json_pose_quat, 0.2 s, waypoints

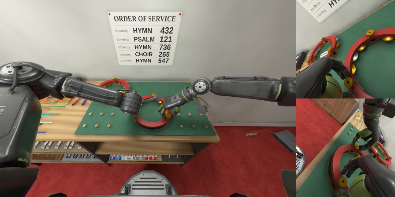R 408 -109 74, 1 0 -100, 4 100 0, 33, tips 14 23 124, 24 71 125, 6 72 125, -10 40 66, -21 39 59. L 424 73 74, -1 -1 -100, -95 -30 1, 33, tips 15 -23 124, 24 -71 125, 6 -71 125, -10 -41 66, -22 -39 59. Base. Head 0 46. Camera 103 0 518, 70 0 -72, 0 -100 0
{"right": {"position": [0.408, -0.109, 0.074], "rotation": [0.006, 0.019, 1.000, 0.001], "gripper": 0.033, "thumb": [0.014, 0.023, 0.124], "index": [0.024, 0.071, 0.125], "middle": [0.006, 0.072, 0.125], "ring": [-0.010, 0.040, 0.066], "little": [-0.021, 0.039, 0.059]}, "left": {"position": [0.424, 0.073, 0.074], "rotation": [0.005, 0.805, -0.593, 0.000], "gripper": 0.033, "thumb": [0.015, -0.023, 0.124], "index": [0.024, -0.071, 0.125], "middle": [0.006, -0.071, 0.125], "ring": [-0.010, -0.041, 0.066], "little": [-0.022, -0.039, 0.059]}, "base": [0.000, 0.000, 0.000], "head": [0.001, 0.799]}

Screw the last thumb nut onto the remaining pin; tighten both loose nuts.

{"right": {"position": [0.409, -0.109, 0.074], "rotation": [0.005, -0.177, 0.984, 0.001]}, "left": {"position": [0.425, 0.071, 0.074], "rotation": [0.002, 0.908, -0.419, -0.001], "ring": [-0.010, -0.041, 0.065], "little": [-0.021, -0.039, 0.059]}}
